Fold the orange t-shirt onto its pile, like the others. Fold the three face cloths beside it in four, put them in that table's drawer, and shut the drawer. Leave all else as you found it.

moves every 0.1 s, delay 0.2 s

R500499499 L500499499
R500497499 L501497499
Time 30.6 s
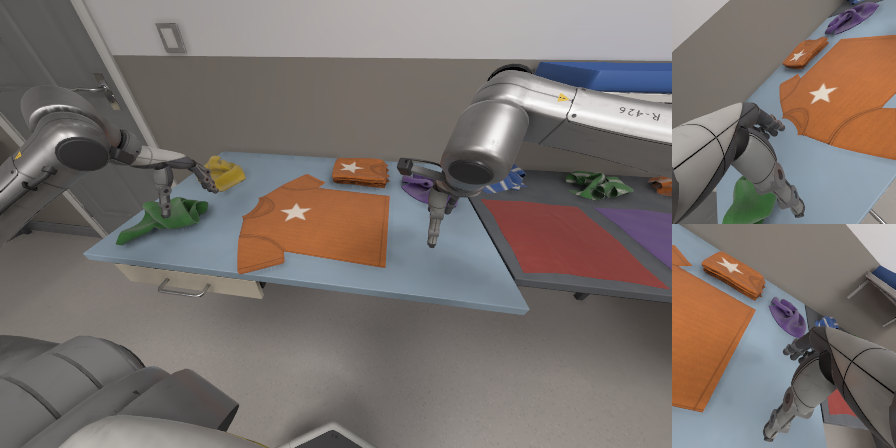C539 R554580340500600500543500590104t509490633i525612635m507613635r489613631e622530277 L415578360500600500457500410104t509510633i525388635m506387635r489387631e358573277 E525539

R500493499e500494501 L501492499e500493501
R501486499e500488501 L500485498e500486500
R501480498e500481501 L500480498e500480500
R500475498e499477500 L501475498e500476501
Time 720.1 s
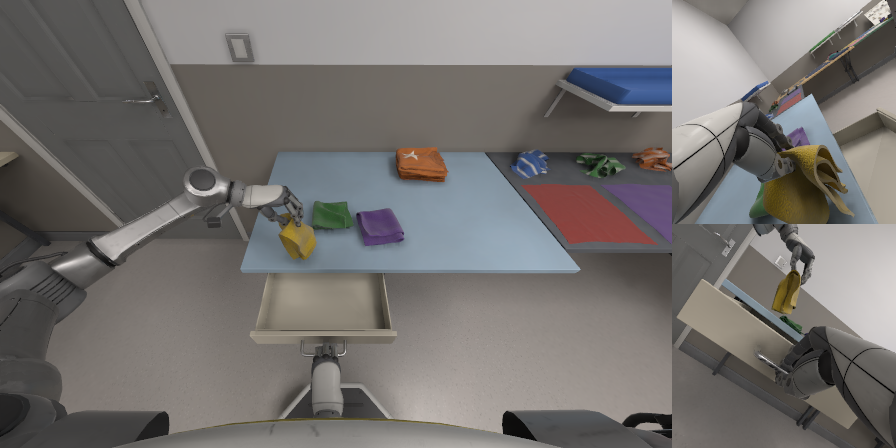C548 R493678279500581558500442581000t519553631i523563635m506560635r489567631e581648223 L473617351543590507411544485006t516463635i527442636m506440638r489446632e373594284 E500548

R501495488t504530481 Lt503476491
R501495488t504530481e499500497 Lt503476491
R501495488t504530481e499500498 Lt503476491
R501495489t504530481 Lt503476491
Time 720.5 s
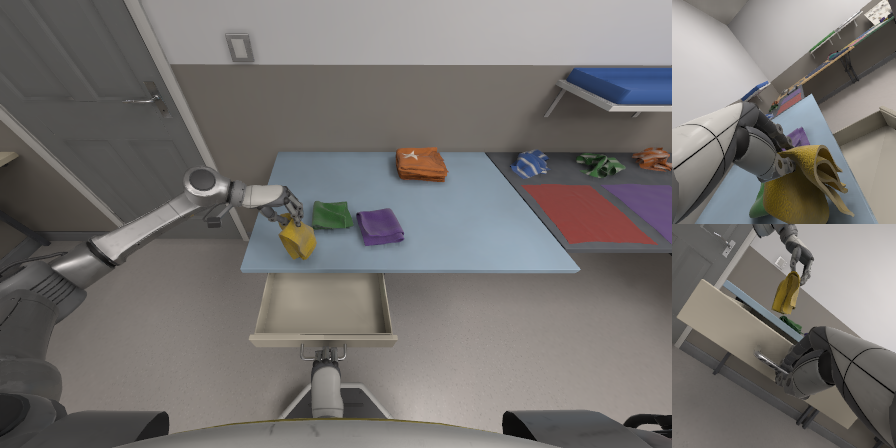C548 R493678277500581558500442581000t519553631i523563635m506560635r489567631e581648222 L473617351543590507411544485006t516463635i527442636m506440638r489446632e373594284 E500548

R501495488t504530481 Lt503476491
R501495488t504530481 Lt503476491
R501495488t504530481 Lt503476491
R501495489t504530481 Lt503476492
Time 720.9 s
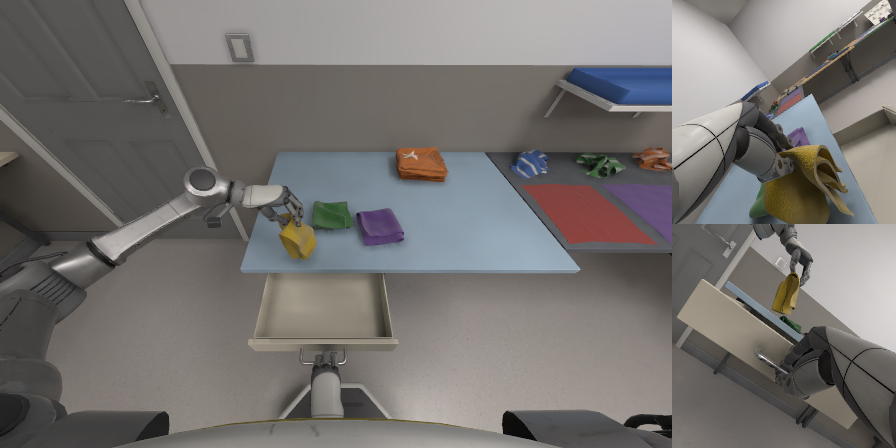C548 R493678275500581558500442581000t519553631i523563635m506560635r489567631e581648221 L473617351543590507411544485006t516463635i527442636m506440638r489446632e373594284 E500548

R501495489t504530481 Lt503476492
R501495488t504530481 Lt503476491
R501495488t504530481 Lt503476491
R501495488t504530481 Lt503476491
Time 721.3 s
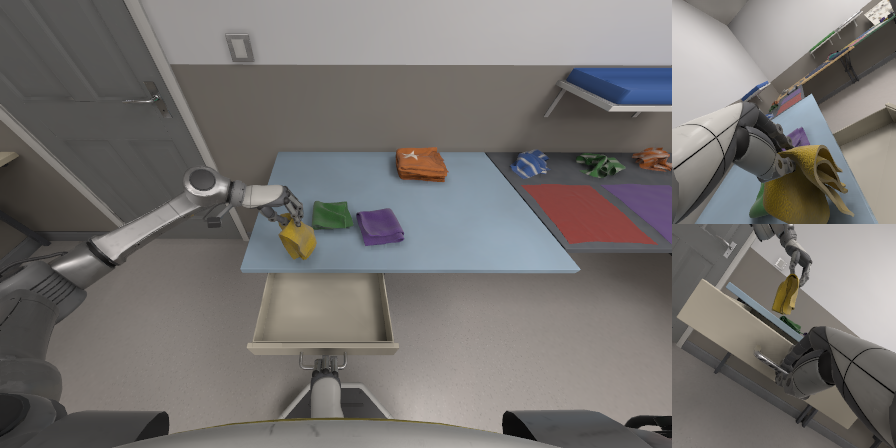C548 R493678272500581558500442581000t519553631i523563635m506560635r489567631e581648219 L473617351543590507411544485006t516463635i527442636m506440638r489446632e373594284 E500548

R501495488t504530481 Lt503476491
R501495488t504530481 Lt503476491
R502495489t504530481 Lt503476491
R502495490t504530481 Lt503476491
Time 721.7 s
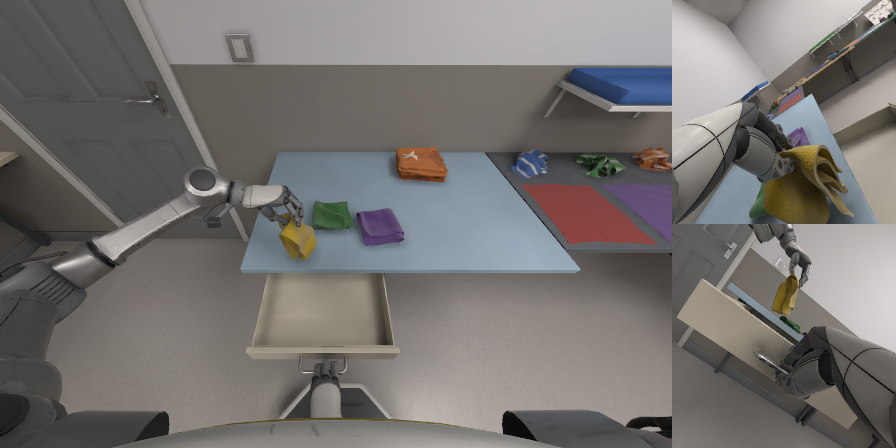C548 R493678269500581558500442581000t519553631i523563635m506560635r489567631e581648217 L473617351543590507411544485006t516463635i527442636m506440638r489446632e373594284 E500548

Rt504530481 Lt503476491
Rt504530481 Lt503476492
Rt504530481 Lt503476492
R501495494t504530481 Lt503476491
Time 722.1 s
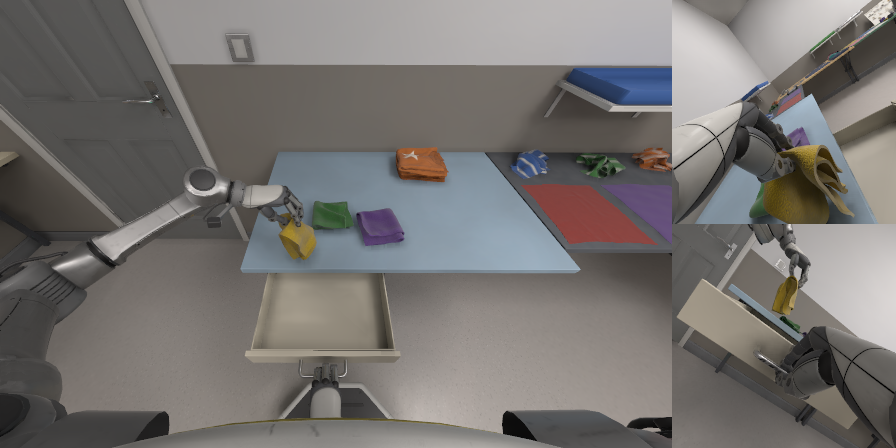C548 R493678268500581558500442581000t519553631i523563635m506560635r489567631e581648217 L473617351543590507412544485006t516463635i527442636m506440638r489446632e373594284 E500548

R501499499500500500500t504530481 Lt503476491
Rt504530482 Lt503476491
Rt503529482 Lt503476491
Rt503528482i499478490 Lt503476491
R501500500500500500500t503528483 Lt503476491
Rt503528483 Lt503476491
